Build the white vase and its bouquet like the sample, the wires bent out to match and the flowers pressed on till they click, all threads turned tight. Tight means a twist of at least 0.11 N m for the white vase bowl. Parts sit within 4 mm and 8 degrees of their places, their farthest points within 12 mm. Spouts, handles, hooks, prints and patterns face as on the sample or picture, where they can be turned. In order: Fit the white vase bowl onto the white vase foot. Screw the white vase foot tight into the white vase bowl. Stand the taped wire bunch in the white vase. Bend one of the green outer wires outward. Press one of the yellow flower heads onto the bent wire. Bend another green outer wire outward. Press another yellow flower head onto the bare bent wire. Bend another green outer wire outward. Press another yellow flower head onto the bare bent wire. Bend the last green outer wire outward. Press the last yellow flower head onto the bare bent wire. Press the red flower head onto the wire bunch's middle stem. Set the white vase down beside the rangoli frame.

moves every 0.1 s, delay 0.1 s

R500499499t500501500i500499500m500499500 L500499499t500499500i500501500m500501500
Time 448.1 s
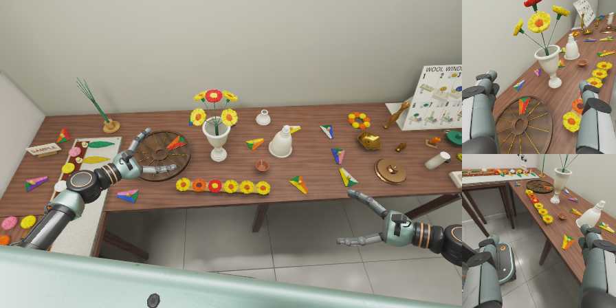C556 R584662303422546543541486590126t500425646i512574647m488574647e622595210 L438654358565528571561536430126t500575645i512426647m488426647e390615241

R500499500501500500500t500509500i500491500m500491500 L498501500500499501500t500495500i500505500m500505500
R501500502503499499500t500512500i500488500m500488500 L495505501499497502500
R502501506506498497500t500511500i500489500m500489500 L490510503497494503500t500495500i500505500m500505500
R503502510510498496500t500508499i500490499m500490499 L484515505496491504500t500496500i500504500m500504500
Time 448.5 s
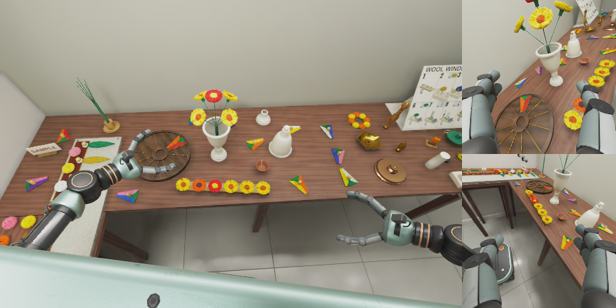C556 R584662304422545543540483590112t500435646i512564647m488564647e621596210 L437656358562530572563536431123t500571646i512431647m488431647e391615241

R503504514515497495500t500507500i500496500m500496500 L476519508496486506500t500496500i500504500m500504500
R503505518518496493500i500496500m500496500 L469520510496481508500t500496501i500503501m500503501
R502505521520495492500t500500501i500497500m500497500 L468514511499480507500t500484503i500513502m500513502
R500504521519495492500t500512502i500486501m500486501 L470505510504482505500t500497501i500504501m500504501
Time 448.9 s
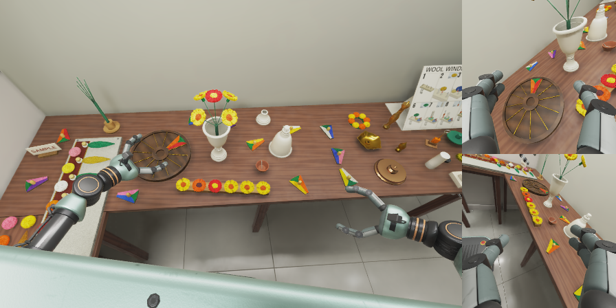C556 R586664311423541549533459585098t500442646i512557647m488557647e617602213 L426664363542540582573539444114t500566646i512435647m488435647e392616240

R498504520518495493500t500501500i500499500m500499500 L473501508506484504500t500504499i500498499m500498499
R496503519518495493500t500515500i500489501m500489501 L479496507508486503500t500508497
R494503519517496493500t500495498i500506499m500506499 L487490505509490501500t500505498
R493503519516496494500 L492491502507494500500
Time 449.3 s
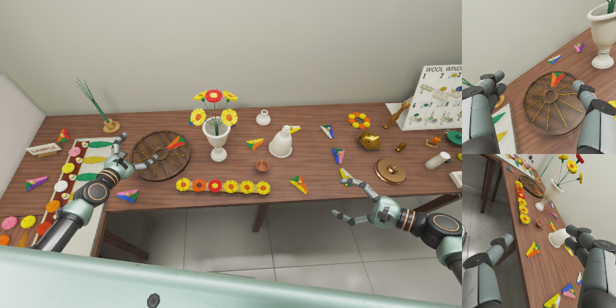C556 R585665320423535554521435573082t500450647i512549648m488549648e611611219 L416663367521532592581547465112t500566646i512436647m488436647e395617238

R493502516514496494500 L496495500504497500500
R496500509508498496500
Rt500499500
R500499498500500500500
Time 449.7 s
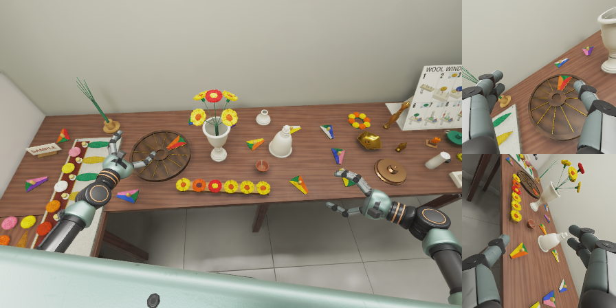C556 R583666326423532556513423562095t500443645i512555647m488555647e606616224 L414661367517528595583548471114t500566645i512435647m488435647e396618237

hold
hold
hold
R501499499 L499499499
hold
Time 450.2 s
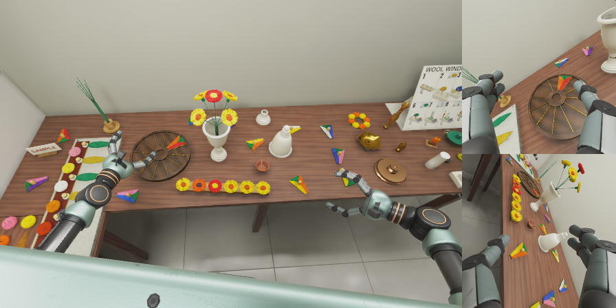C556 R583666326423532556513423562095t500443645i512555646m488555646e606616224 L414661367517528595583548471114t500566645i512435647m488435647e396618238

R500499498
hold
hold
hold
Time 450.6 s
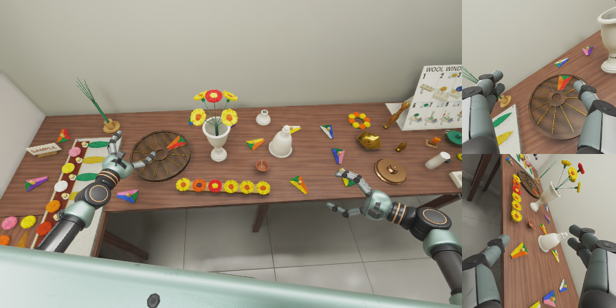C556 R583666326423532556513423562095t500443645i512555646m488555646e606616224 L414661367517528595583548471114t500566645i512435647m488435647e396618237

hold
L499499499
L498498499501499500500
L497497499502498500500
L497497500502498500500
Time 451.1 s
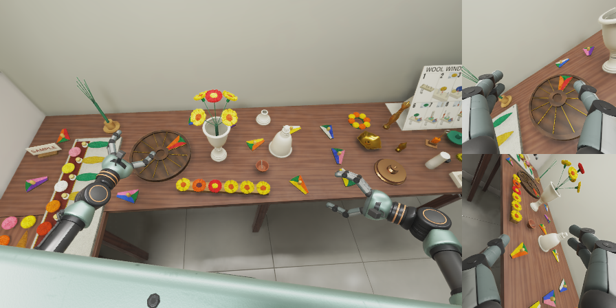C556 R583666326423532556513423562095t500443645i512555646m488555646e606616224 L413661367516527595583549472114t500566645i512435647m488435647e396618237

L496496500503498500500
L496495501504497500500
L496494500505497500500
L497492500506498500500
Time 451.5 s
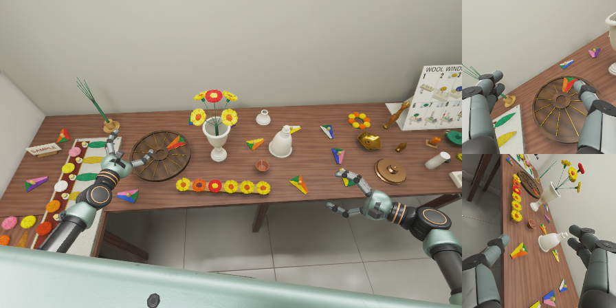C556 R583666326423532556513423562095t500443645i512555646m488555646e606616224 L412659368512523597584550477114t500566645i512435647m488435647e396618237

L498491499507498500500
L499490499508499500500
L501488499508500499500
L504487498508501499500
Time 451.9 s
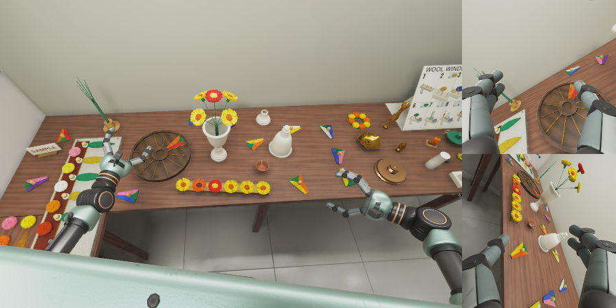C556 R583666326423532556513423562095t500443645i512555646m488555646e606616224 L411656368510513599584552484114t500566645i512435647m488435647e398619236

L507486497509502498500
L511486496509504498500
L514486494509506498500
L517488493509508498500
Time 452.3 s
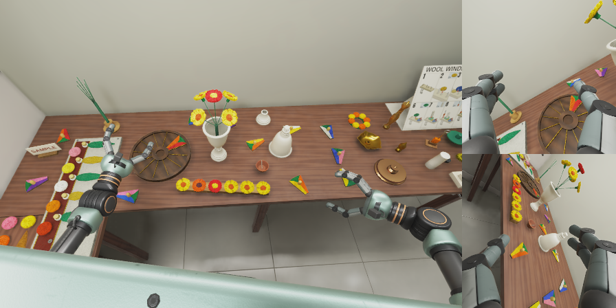C556 R583666326423532556513423562095t500443645i512555646m488555646e606616224 L415650367515500599585551487114t500566645i512435647m488435647e399620236

L521489491508510497500
L524491489507512497500
L528493487505514498500
L529497486503515498500
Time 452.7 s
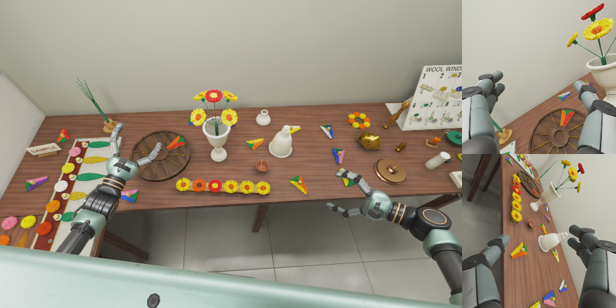C556 R583666326423532556513423562095t500443645i512555646m488555646e606616224 L425646363529489595584550480114t500566645i512435647m488435647e401621235

L530500484502516498500
L531504482500517498500
L531507480498517499500
L530510479496517500500
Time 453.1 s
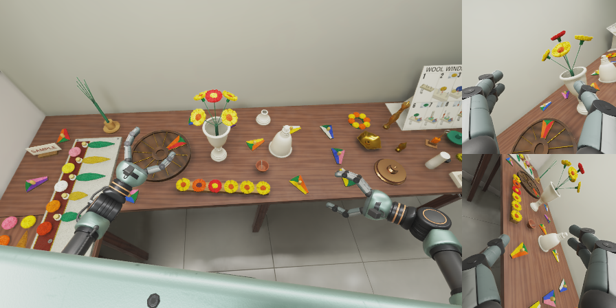C556 R583666326423532556513423562095t500443645i512555646m488555646e606616224 L438646357550487586579548462114t500566645i512435647m488435647e403622234

L529513478494517500500
L526515478493517500500
L524517477492516501500
L520517478491514502500
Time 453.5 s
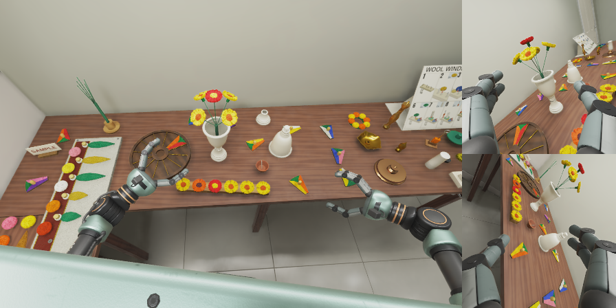C556 R583666326423532556513423562095t500443645i512555646m488555646e606616224 L451653347569493572567543440114t500566645i512435647m488435647e405623233

L518518478490513503500
L516518480491512503500
L513517481491510503500
L510515483492508502500
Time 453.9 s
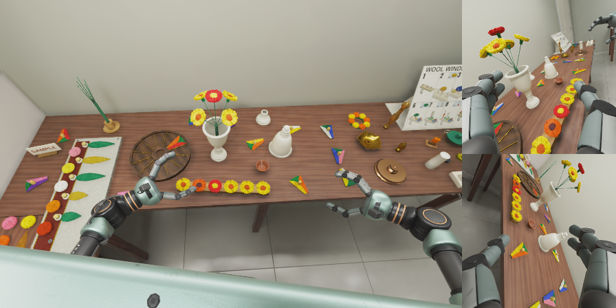C556 R583666326423532556513423562095t500443645i512555646m488555646e606616224 L459661338581505559553536423114t500566645i512435647m488435647e406623233

L508513485492507502500
L505510488493506502500
L503508490495505502500
L502506493497503502500
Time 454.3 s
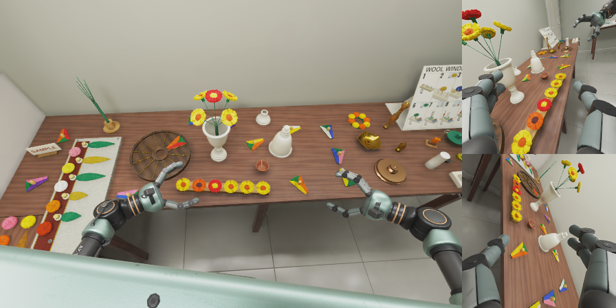C556 R583666326423532556513423562095t500443645i512555646m488555646e606616224 L462667333586514550545529415114t500566645i512435647m488435647e407623232

L501503496498502501500
hold
hold
L500499499
R499499501501500500500
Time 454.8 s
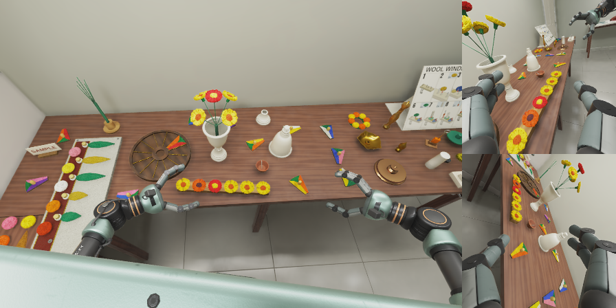C556 R583666326423532556513423562095t500443645i512555646m488555646e606616224 L463668331587516547542527413114t500566645i512435647m488435647e407623232

R497499504504499499500
R494500509508497497500
R490500515512496495500
R485500521516495494500
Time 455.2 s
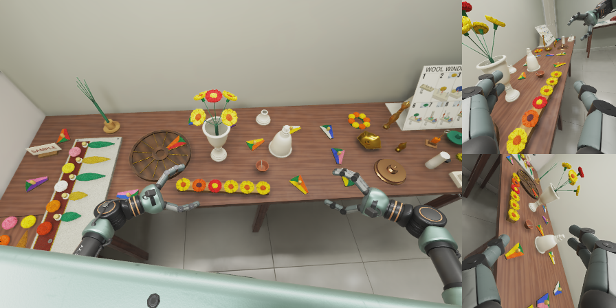C556 R581666329422529556509418556095t500443645i512555646m488555646e604617226 L463668331587516547542527413114t500566645i512435647m488435647e407623233

R480499525520494493500
R474498529522493493500
R469496531524492492500
R464492533525492492500
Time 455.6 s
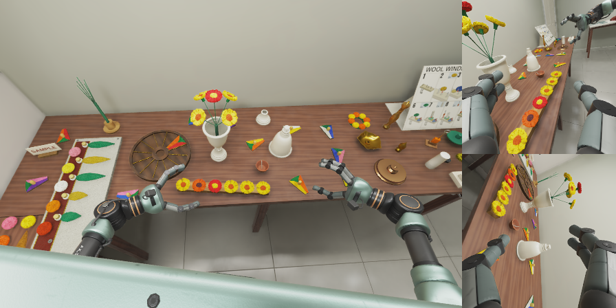C556 R572666340420520556497405530095t500443645i512555646m488555646e596622237 L463668331587516547542527413114t500566645i512435647m488435647e407623232

R460489532526492492500
R458487530525491493500
R458485528524491493500
R461484523521493494500
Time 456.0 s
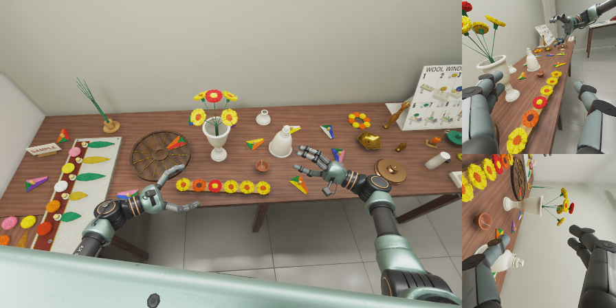C556 R555662354414509551485401492095t500443645i512555646m488555646e585625252 L463668331587516547542527413114t500566645i512435647m488435647e407623232

R464484519519494496500
R472487513515495497500
R481490509511496498500
R490494504
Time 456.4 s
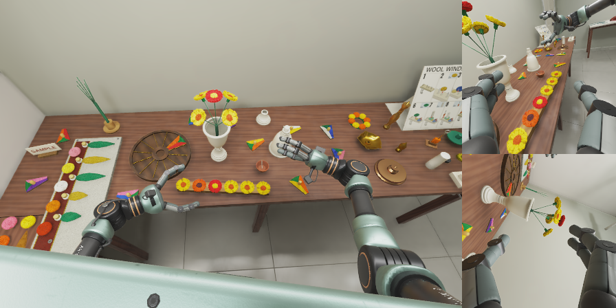C556 R541656361411502545481408466095t500443645i512555646m488555646e577624263 L463668331587516547542527413114t500566645i512435647m488435647e407623232

hold
R500498499500500500500
hold
hold
B501499500
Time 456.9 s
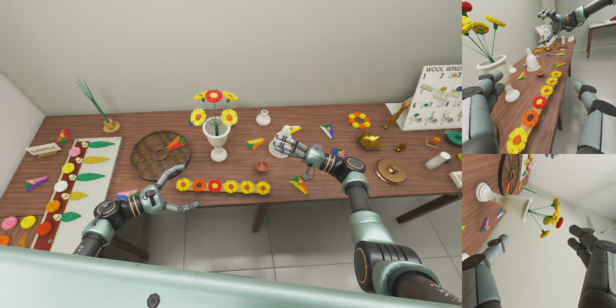C556 R539655362410501543481409463095t500443645i512555646m488555646e575624265 L463668331587516547542527413114t500566645i512435647m488435647e407623232

B504495500
B509487500
B515477500
B522468500
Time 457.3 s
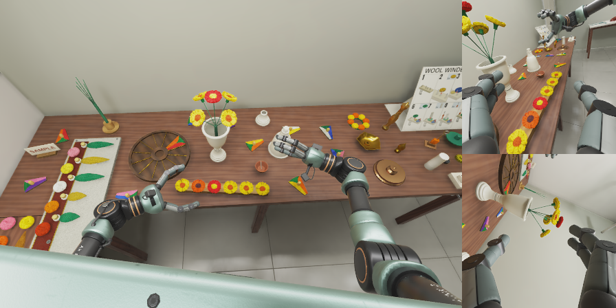C556 R540654363410501544481409463095t500443645i512555646m488555646e577624266 L464668331587516547542527413114t500566645i512435647m488435647e409623233

B527462500
B531456500
B534451500
B537448501
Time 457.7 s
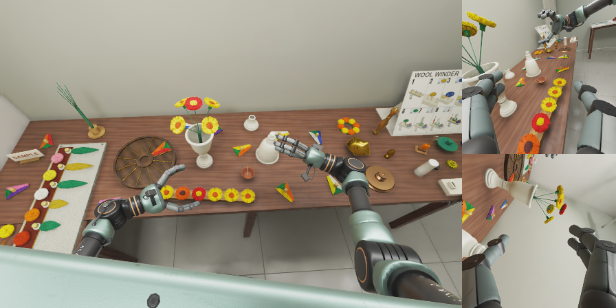C556 R540655363410501544481409463095t500443645i512555646m488555646e576624266 L463668331587516547542527413114t500566645i512435647m488435647e408624232

B539445501
B540443500
B540443500
B538445500
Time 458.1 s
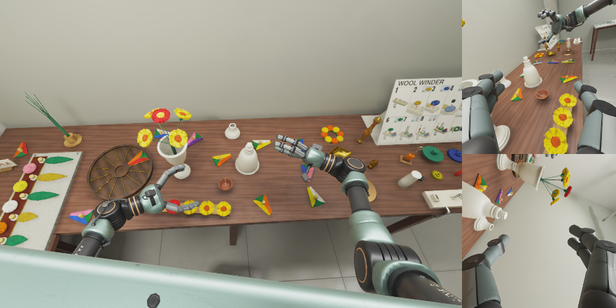C556 R540655363410501544481409463095t500443645i512555646m488555646e576624266 L463668331587516547542527413114t500566645i512435647m488435647e408623232

B536447500
B534450500
B530458500
B526464500
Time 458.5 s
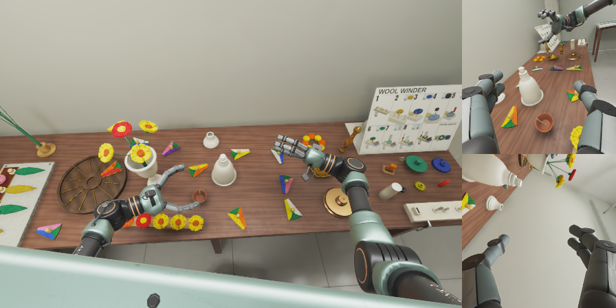C556 R539655362410501543481409463095t500443645i512555646m488555646e574624265 L463668331587516547542527413114t500566645i512435647m488435647e406623231

B521471500
B515479500
B509487500
hold
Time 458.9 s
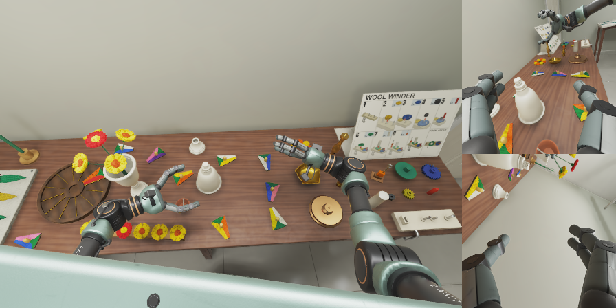C556 R539655362410501543482409463095t500443645i512555646m488555646e574624264 L462668330587516547542527413114t500566645i512435647m488435647e406623231

hold
hold
hold
hold
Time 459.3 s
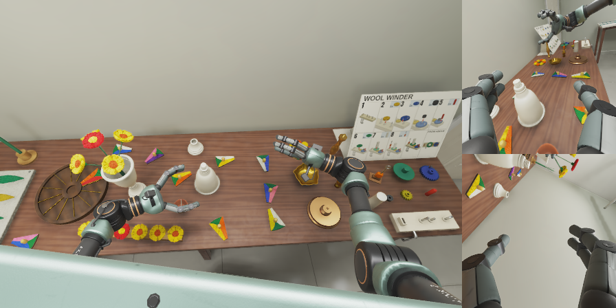C556 R539655362410501543481409463095t500443645i512555646m488555646e575624265 L463668331587516547542527413114t500566645i512435647m488435647e407623232

hold
hold
hold
hold
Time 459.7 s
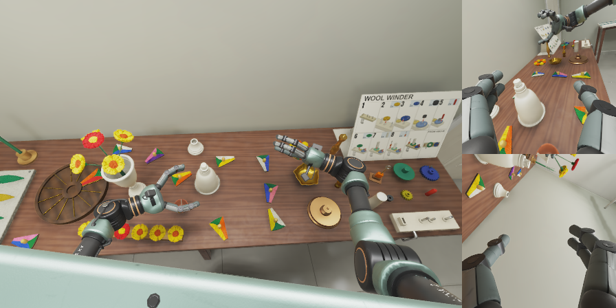C556 R539655362410501543481409463095t500443645i512555646m488555646e575624265 L463668331587516547542527413114t500566645i512435647m488435647e407623232

hold
hold
R500501499 L500502499
R500507499e500508501 L501507499e500508501
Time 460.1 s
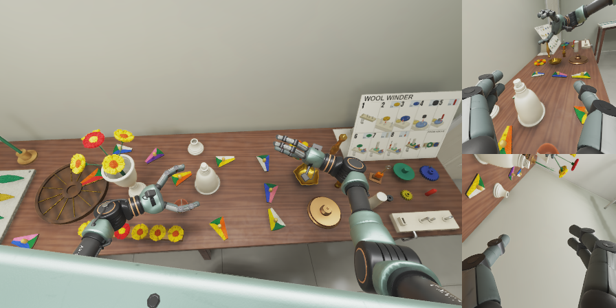C556 R539655362410501544481409463095t500443645i512555646m488555646e575624265 L463668331587516547542527413114t500566645i512435647m488435647e407623232

R500515499e500517501 L501514499e500517500
R500522499e500521502 L500521500e500523501
R500525499e500520504 L500526499e503523503
R500524499e500520503 L500524499e502523502
